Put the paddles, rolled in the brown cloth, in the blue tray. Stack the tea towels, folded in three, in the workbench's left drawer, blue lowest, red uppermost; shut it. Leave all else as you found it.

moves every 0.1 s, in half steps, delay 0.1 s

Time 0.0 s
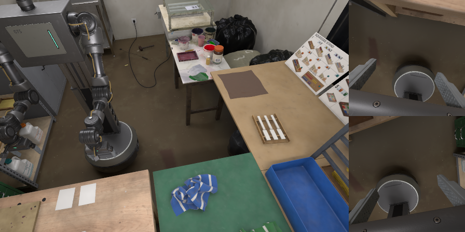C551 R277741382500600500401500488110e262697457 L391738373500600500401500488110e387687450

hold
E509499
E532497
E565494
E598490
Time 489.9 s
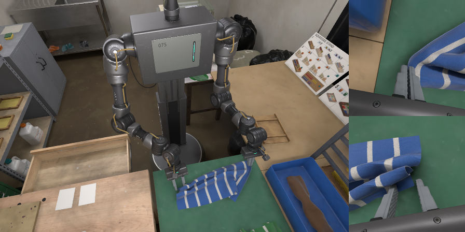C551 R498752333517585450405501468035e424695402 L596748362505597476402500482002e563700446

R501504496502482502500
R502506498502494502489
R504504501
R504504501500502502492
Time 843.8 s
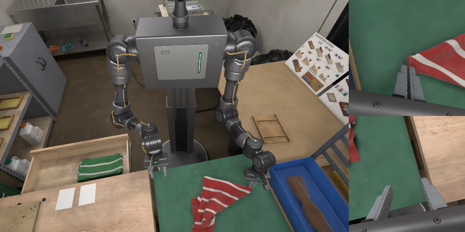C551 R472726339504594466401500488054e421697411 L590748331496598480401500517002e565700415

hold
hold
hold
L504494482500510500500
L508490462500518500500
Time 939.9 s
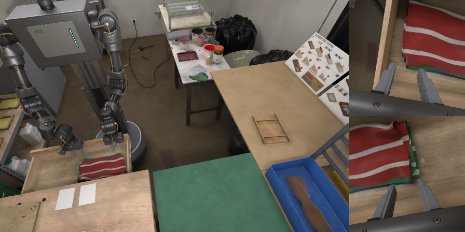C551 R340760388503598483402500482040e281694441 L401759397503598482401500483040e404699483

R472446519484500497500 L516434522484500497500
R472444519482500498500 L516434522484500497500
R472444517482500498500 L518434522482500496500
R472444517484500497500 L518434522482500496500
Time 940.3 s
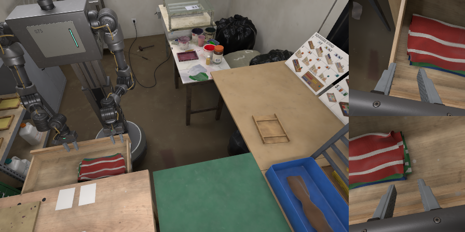C551 R334747392506595470402500482040e273697450 L404744402505595470401500483040e415700492

R472444517484500497500 L516434522484500499500
R483464513488500500500 L512456513490500500500
R493488505 L505484505
L500498498
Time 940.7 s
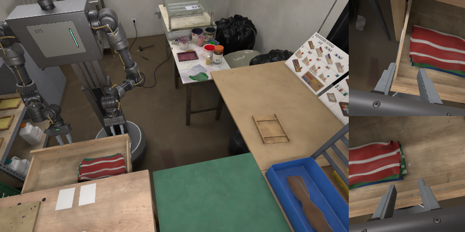C551 R329737396507591460402500482040e268698458 L408732407507591460401500483040e429699497

hold
hold
R502498502
R494496509500500500491 L511492498498500500513
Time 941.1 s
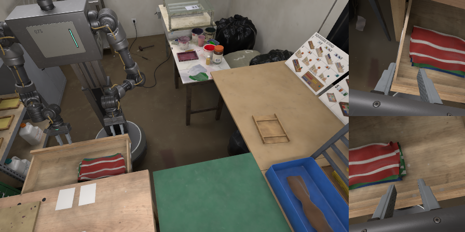C551 R328737395507591459402500482040e268698458 L408731406507591460401500483040e429699497

R479494520498500500500e492504527 L535474491494500499500
R465492532496500499484 L554460487492500498527
R460492537496500499500 L562456484490500498500
R459492539496500499491 L562454484490500498515
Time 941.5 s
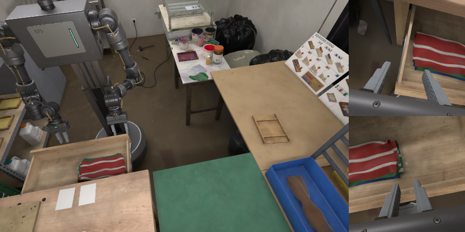C551 R324735399507590458402500482024e265699463 L415726404507590457401500483067e428699498

R462492537496500499500 L562454484491500496500
R460492537496500499494 L565454483491500496515
R460492535496502499500 L565454481490498498500
R462492537496500499491 L565456483490498498514
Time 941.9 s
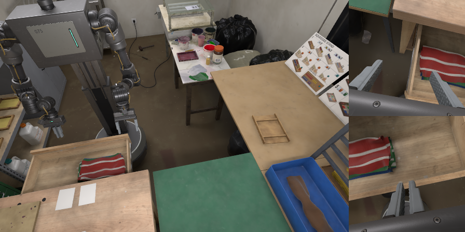C551 R316733407508589455402500482009e253697469 L428716401508586450401500483096e420700497

R462492537496500499500e439476498 L564456485490500498500
R465494532e452478494 L554462487492500498500
R482498517e475486493 L530480492
R495500503500500500500e493494494 L511494498
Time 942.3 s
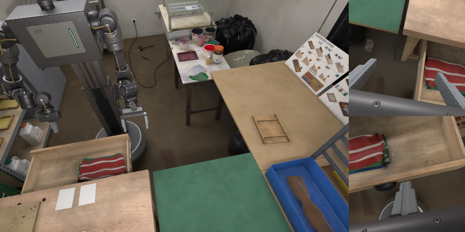C551 R308732415508588453401500483000e240692468 L441707398509583444401499483110e412700488

Re500502500
hold
R500500502
hold
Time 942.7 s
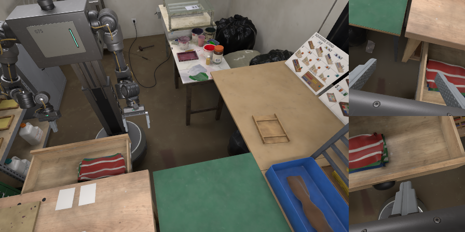C551 R307731415509588453401500483000e239691468 L443706398509583444401500483110e413700488

hold
hold
R502504500e500504498 L500506500
R500514500e500514498 L500514500e502516502
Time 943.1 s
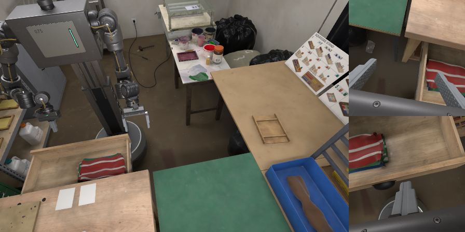C551 R307732416509588453401500483000e239691468 L442706398509582444401500483110e413700488

R498528500e500528500 L500526500e504528501
R500540500e499536496 L500538500e500538502
R500548500e494534472 L500548498e492542500
R500554498e492530451 L500554498e484542501
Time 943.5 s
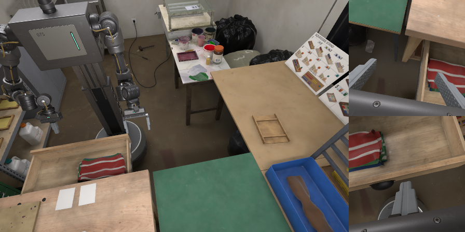C551 R307737416509588453401500483000e239696467 L442712398509582444401500483110e412705488

R500548498e495534474 L500546500e491542502
R500542500e500542502 L500540500e502542502
R499542504e501542506 L500540502e504542503
R500540502e500540500 L502540502e502542502
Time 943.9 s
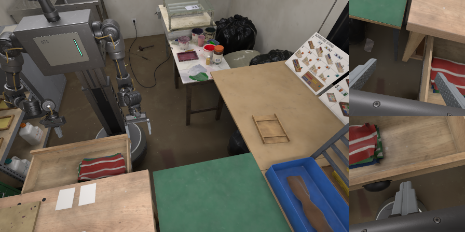C551 R307748415508588453401500483000e238704461 L442723397509583444401500483110e410714488

R500540500e499540496 L502540500e500540502
R500542498e499538494 L500542498e498540502
R500540500e501542506 L498540498e504542503
R500542502e502542502 L500540500e502542502
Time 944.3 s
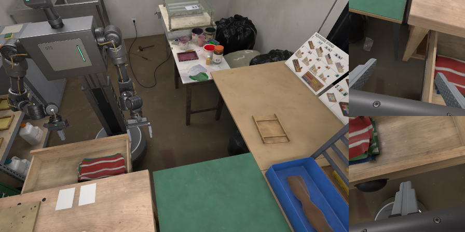C551 R307758415508588453401500483000e238715461 L442733397509583444401500483110e410725488

R500540502e501544504 L502538502e502542502
R500538498e501542504 L500540500e502542502
R500540500e500540502 L500540500e502540502
R500540500e500540498 L500540500e500542502
